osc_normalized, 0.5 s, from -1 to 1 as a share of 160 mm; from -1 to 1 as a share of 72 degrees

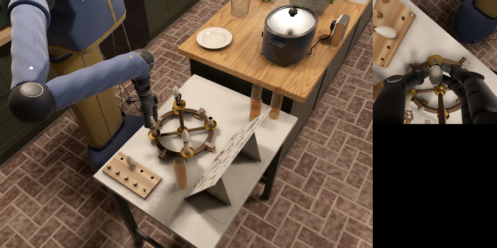R 526 -257 132, 3 -3 -100, -44 90 -4, 21, tips 0 -23 176, 15 21 177, -15 21 178. Base. Camera 1180 -1000 1255, -34 54 -77, 88 46 -7

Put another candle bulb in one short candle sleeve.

[-0.008, 0.008, -0.003, 0.006, 0.001, -0.721, 0.92, 0.000, 0.000, 0.000, 0.000, 0.000, 0.000, 0.000, 0.000, 0.000, 0.000, 0.000, 0.000]
